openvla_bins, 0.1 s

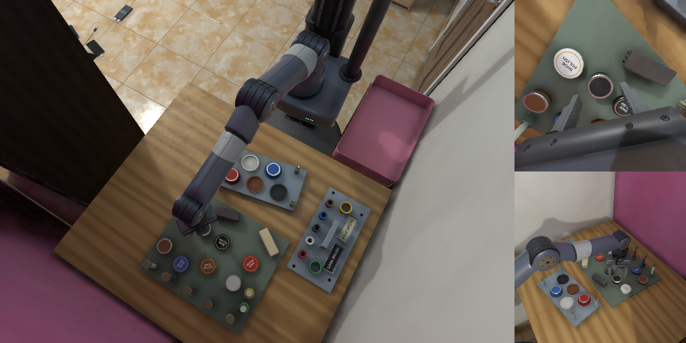R -179 176 1050, -1 35 94, 89 -42 17, 66. Base. Camera 1116, 1 -34 -94

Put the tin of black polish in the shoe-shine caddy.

128 130 132 128 128 128 154 128 128 128
